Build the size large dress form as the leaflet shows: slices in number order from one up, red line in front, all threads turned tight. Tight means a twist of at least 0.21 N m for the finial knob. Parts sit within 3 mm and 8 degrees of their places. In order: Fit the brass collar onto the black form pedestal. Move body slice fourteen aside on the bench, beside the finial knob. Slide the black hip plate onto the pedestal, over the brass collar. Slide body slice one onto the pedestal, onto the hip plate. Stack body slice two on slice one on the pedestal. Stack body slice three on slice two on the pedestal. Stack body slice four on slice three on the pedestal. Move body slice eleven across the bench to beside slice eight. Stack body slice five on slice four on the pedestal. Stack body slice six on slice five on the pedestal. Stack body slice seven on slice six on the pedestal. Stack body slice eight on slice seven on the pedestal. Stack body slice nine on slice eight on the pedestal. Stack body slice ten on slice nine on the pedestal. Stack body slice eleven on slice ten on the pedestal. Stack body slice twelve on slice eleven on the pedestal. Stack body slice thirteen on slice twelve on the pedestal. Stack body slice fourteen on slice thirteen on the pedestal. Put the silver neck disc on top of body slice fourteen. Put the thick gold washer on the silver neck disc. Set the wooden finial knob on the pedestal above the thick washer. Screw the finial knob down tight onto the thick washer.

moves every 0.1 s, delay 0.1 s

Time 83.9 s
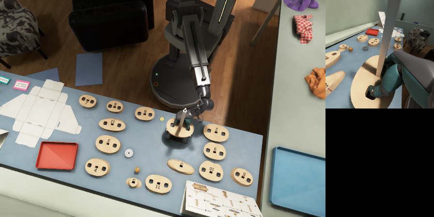C570 R529826335488587452402499522038t515506623i514586623m507532570r492528565l483531557e557781381

R499534500
R499525500
R499516500t501527496i503475499
R499508500t500509500i501492501r500500499l501500500
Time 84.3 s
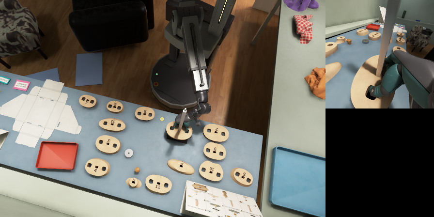C570 R529842335489587452402499521038t514506623i514586623m507532570r492528565l483531557e557795381

R499503500t500499500i500501500r500500501l499500500
Rr499500500l500500501
Rr500500499l500500501
R499501500t500501500i500501500r500500499l501500500
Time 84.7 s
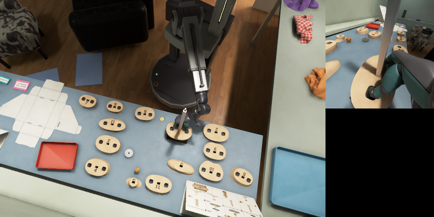C570 R529844335489587452402499521042t514503622i514588622m507532570r492528565l483531557e557796381

Rt500498500i500502500
Rt500495500i500506499m500501505r500500503l500500502
Rt500495499i500507498m500502509r500501506l500500508
Ri501505499m500502509l500500506
Ri501501500m500503509l500501509
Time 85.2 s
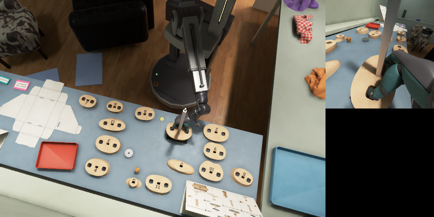C570 R529845335489587452402499521050t515499622i514594621m507533576r492529570l483531561e557796381

Rt500501500m500502508r500501503l499501505
Rm500502507r500501503l499501505
Ri500499500r499501503l500501504
Rt500501500r499501503
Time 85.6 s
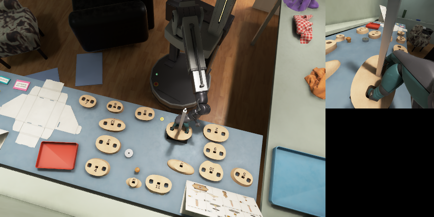C570 R529845335489587452402499521051t515500622i515594621m507536585r492530574l482532567e557796381

R499499500r499501503l500501502
R500497501r500501502l500501502
R500491505t500507501i500497501m500500499r500500501l501500501
R501484509t500501500i500504499m499500500l501500502
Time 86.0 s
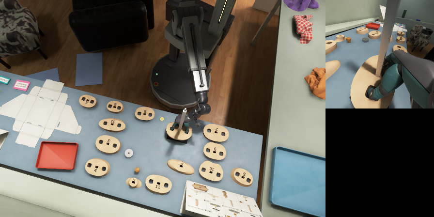C570 R529844336489587452402499521050t515500622i515593621m507536586r491531578l481533569e557796381

R510480513t500499500i500501500
R524480516m500500501l500500501
R538484516500501500500
R545492512
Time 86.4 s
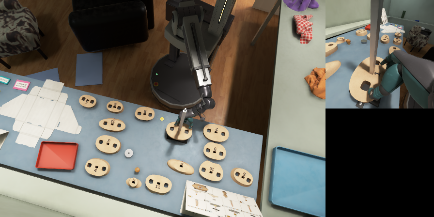C570 R536836342489587452402499521050t515501622i515594621m506536587r491531579l482532570e561789386

R550500506
R552505502500501500500
R551508499
R550510496499501499500
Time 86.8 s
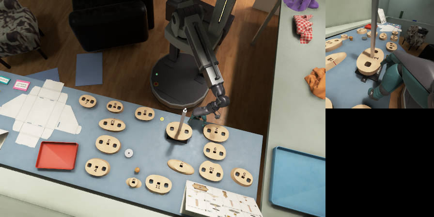C570 R558836345488587452403499523050t515501622i515594621m506536587r491531578l482532570e579789389

R550512494
R550513493
R548514493500500499500
R542514494
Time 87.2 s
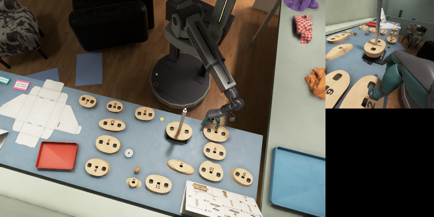C570 R580841343487586451403499524050t515501622i515594621m506536587r491531578l482532570e598793385

R532514495500500499500
R519514495
R510511497
R503505498
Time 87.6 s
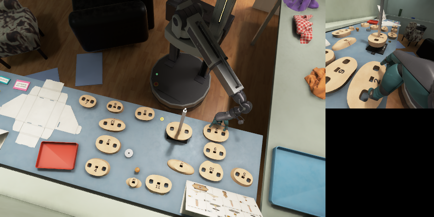C570 R592847341487586451403499524050t515501622i515594621m506536587r491531578l482532570e611799382

R500501499
hold
R499500500
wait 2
R498505498
R496511497
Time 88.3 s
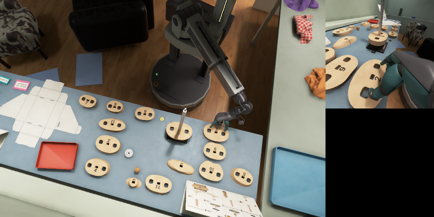C570 R593848341488586451403500524050t515501622i515594621m506536587r491531578l482532570e612800382

R496516495500499500500
R496517493500498500500
R497514493
R497511494t499502500i500498500
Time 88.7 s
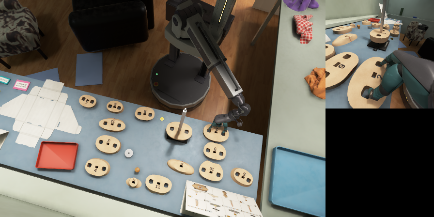C570 R592854339488586451403500523050t516500622i515594621m506536587r491531578l482532570e611805380

R498509495t499505500i500495501
R498508495t499509500i500492501
Rt499511500i500493501
Rt499507500i500492501
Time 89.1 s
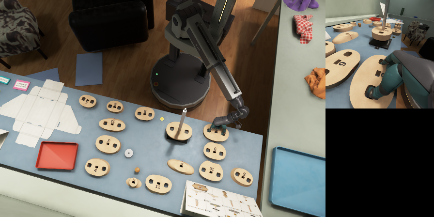C570 R591857337488587451403500522045t516503622i515590622m506536587r491531578l482532570e611808378

Rt499505500i500487501m500500499r500500499l501500500
Rt499518499i501475499m500498496r500499496l501500497
Rt500531496i503463496l502499496
Rt501534495i504462495m500498496r500499496
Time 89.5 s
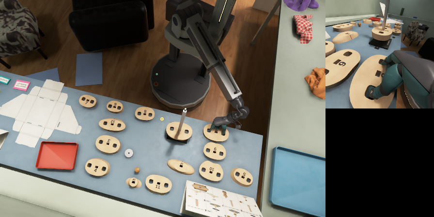C570 R591857337488587452403499523042t516504622i515586623m506536586r491531577l482532570e611808378

Rt501535495i503465495m500498496r500499496l502500496
Rt501534495i503466495m500498496r500499496l502500496
R500503498m500499496r501499496
R500497498m500499496r500499496l501499496
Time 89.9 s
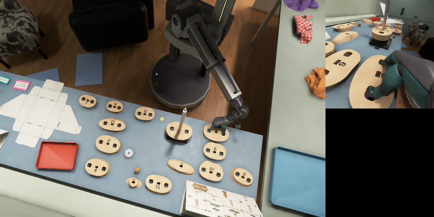C570 R591857337489587451402500522039t516504622i515583623m506533580r491529573l484531563e611808378

R500489498m500499496r500499496l500499496
R499474499m500499496r500499496
R497461501m500499496r500499496l500500498
R492452500m500500496r500500496l500501498
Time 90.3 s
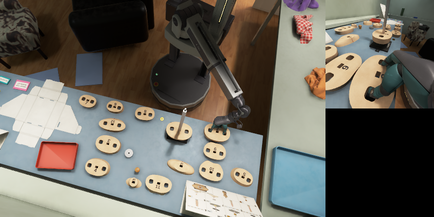C570 R591850336489587451402500522039t515503623i515582623m507532575r492528569l484530559e611804378

R488448499
R485446499
R482446499t503534495m500501498r500500497
R481447498
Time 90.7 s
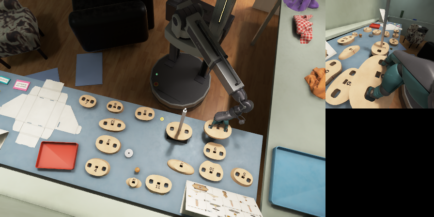C570 R586828336489587451402500522039t515503623i515582623m507532572r492528566l483531557e607785379

R481447498
R481447498
R482445498
R483446498
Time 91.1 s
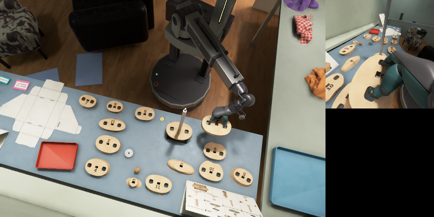C570 R579804335489587451402500522040t516503623i515582623m507533570r492528565l483531557e600765379

R483446498
R484446499
R485446499
R485445499
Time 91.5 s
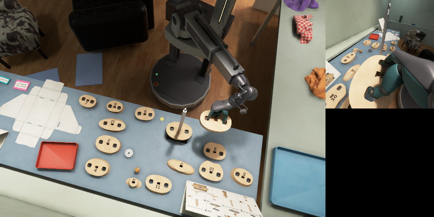C570 R572781335489587451402500522040t516503623i515582623m507533570r492528565l483531557e594746379

R487446499
R487445499
R487445499500501500500
R484445500
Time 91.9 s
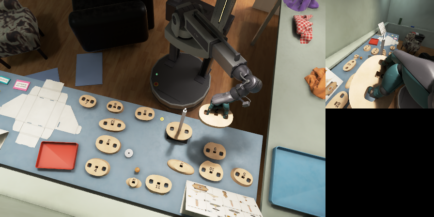C570 R567757335489587451402500522040t516503623i515582623m507533570r492528565l483531557e590725378

R481448500
R473453501
R464460501
R454473502
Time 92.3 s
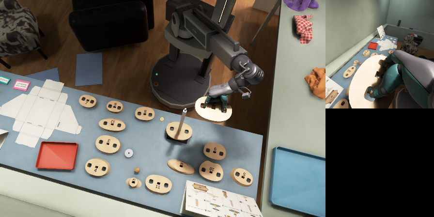C570 R558735335489587452402500522040t516503623i515582623m507533570r492528565l483531557e583706377

R447486502
R447498501
R452506500
R465511500
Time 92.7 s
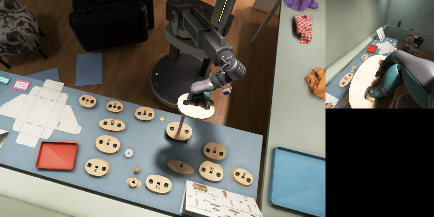C570 R537730335490587451402501522040t516503623i515582623m507533570r492528565l483531557e566700378

R478513500
R490509500
R496505500
hold
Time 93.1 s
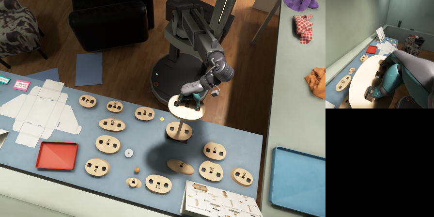C570 R529735335489587451403500522040t516503623i515582623m507533570r492528565l483531557e557704379

hold
hold
R497503500500501500500
R495507501500501499500
R496513501t504535494i503468495r500501498
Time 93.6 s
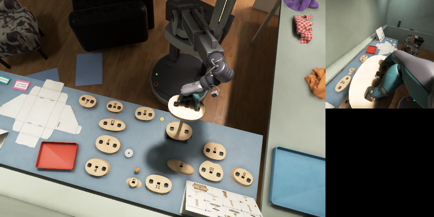C570 R529736336489587451403500523040t516503623i515582623m507533570r492528565l483531557e557705379

R497518500
R498518500
R499514500
R499510500t500535494
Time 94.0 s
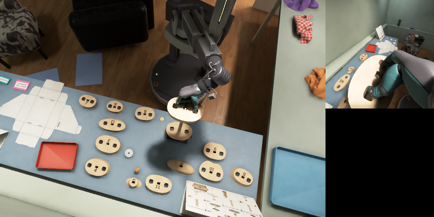C570 R528743336489587451403501523040t518503623i515582623m507533570r492529565l483531557e556711379

R499507500
R498504500
hold
hold
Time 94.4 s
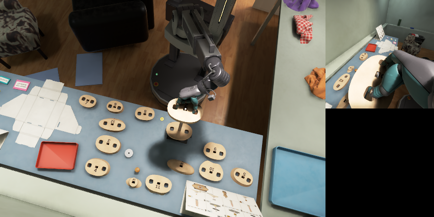C570 R528746336489587451403501523040t517503623i515582623m507533570r492529564l483531557e556714380

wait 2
R498508500
R498517500
R498530500
R498540500
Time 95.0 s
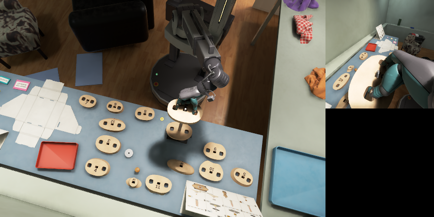C570 R528749336489587451403501523040t517503623i515582623m507533570r492529564l483531557e556717380

R498548500
R499551499
R499553500
R499554500
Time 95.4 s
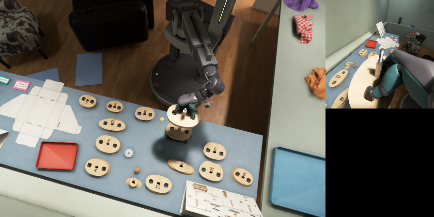C570 R528769336489587451403501523040t516503623i515582623m507533570r492529564l483531557e556734381

R499552500
R498552500
R498553500
R499553500
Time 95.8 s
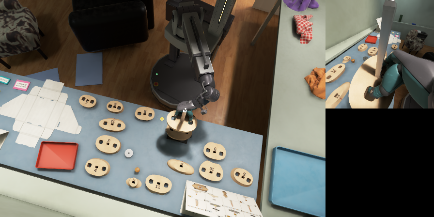C570 R528792336489587451403501523040t516503623i515582623m507533570r492529564l483531557e556753381

R499552500
R499552500
R499551499
R499548499
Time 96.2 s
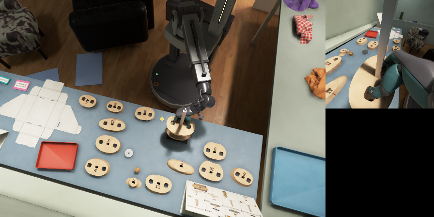C570 R528815336489587451403501524040t516503623i515582623m507533570r492529564l483531557e556772382

R499540500
R499531500
R499522500
R499514500t501526497i503475498
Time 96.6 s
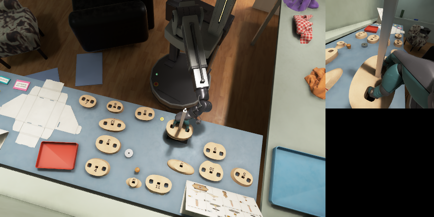C570 R528833336489587451403501524040t516503623i515582623m507533570r492529564l483531557e557787381

R499508500t500509500i501492500r500500499
R499503500t500499500i499500500r500500501l500500501
Ri499500500r499500500l499500500
R499500499501500500500t500499500i499500500r500500499l500500499
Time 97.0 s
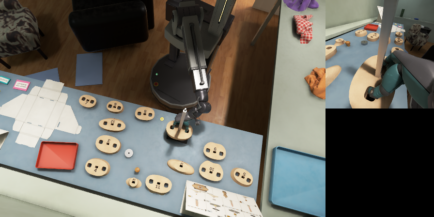C570 R528838336489587451403501524041t516502623i515584623m507533570r492529565l483531557e557790381

Ri501500500r500500499l501500500
Rt500498500i501501500l501500500
Rt500495499i501507499m500500505r500500503l500499504
Ri501511498m500501510l500500505
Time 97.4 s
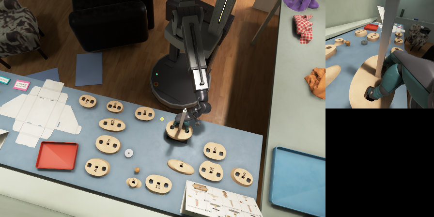C570 R528838336489587452403501524044t516500623i515586623m507533570r492529565l483531556e557790380

Rt499498499i500509498m500502511r499501509l500501509
R498499501t499501500i500503499m500503510l500501506
R499497502t500503500i500499500m500502507r500501504l500500506
R500493504i500502499m500502505r500502505l500501507
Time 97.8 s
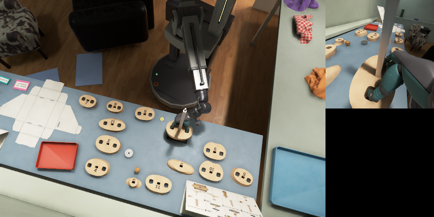C570 R528837336489587452403501524053t515497622i515595621m507535582r492529573l483531564e557790381

R501485508t500503500i500502500
R498479514i500503500
R488476524i500501500l500501502
R476478530i500499500
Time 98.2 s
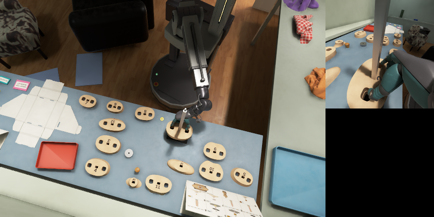C570 R528832339489587452403501524052t515500622i515597620m507536586r492531578l482532570e557785384

R463487528t499502500i500499500
R453496522t500510501i500491502m500499498r500499498l500500499
R449504513t500499500i500503499m500500501r500500499l500500501
R446508505500501501500i500501500m500500501l500500501
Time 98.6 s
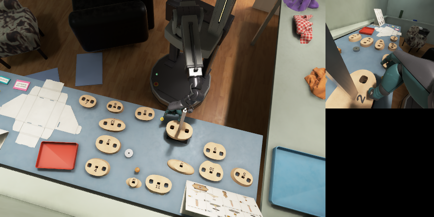C570 R514826351489587452403501523048t515503622i515595621m507536586r492531578l482532570e545780396

R445511497t500497500i500499500
R447512491t500498500i500498501
R448513486
R449513482
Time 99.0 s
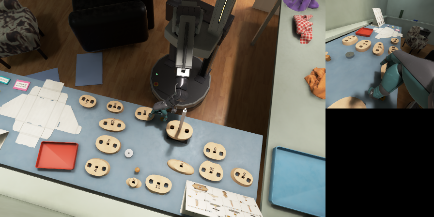C570 R491830350489587452403501524048t515502622i515593621m507536587r492532578l482532570e527783396

R449513480
R449513478
R450512476499501501500
R451511475
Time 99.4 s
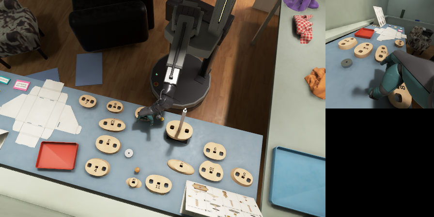C570 R470835342489587452403501524049t515501622i515594621m507536587r492532578l482532571e509788387

R451511475
R451510475
R451509475
R450508476500501500500
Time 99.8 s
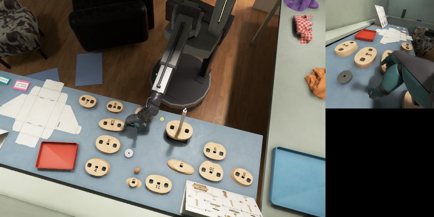C570 R450839332488587452403500524049t515501622i515594621m507536587r492532578l482532571e491792376

R450507477
R449507479
R452507483
R458508487
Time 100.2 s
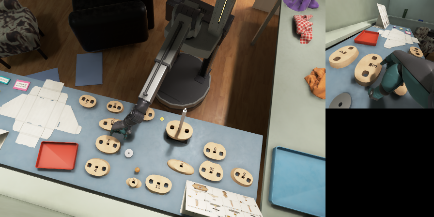C570 R428843322488587452403501525049t515501622i515594621m507536587r492532578l482532571e472795365

R470511492
R481512495
R492508497
R497503499
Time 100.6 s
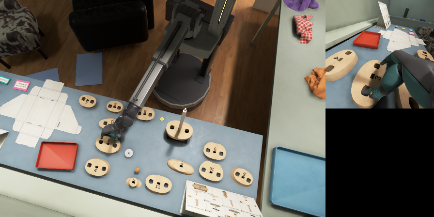C570 R415847318488587452403501525049t515501622i515594621m507536587r492532578l482532571e460799360

hold
hold
R499501499
R498506499
R497512498
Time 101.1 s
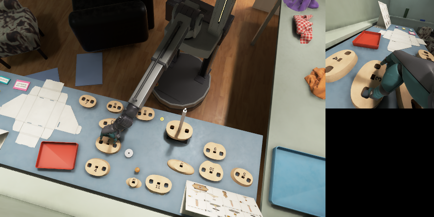C570 R414848318488587452403500525049t515501622i515594621m507536587r492532578l482532571e460800360

R496516496500499500500
R496517495
R497514495
R498512495t499501500i500498501
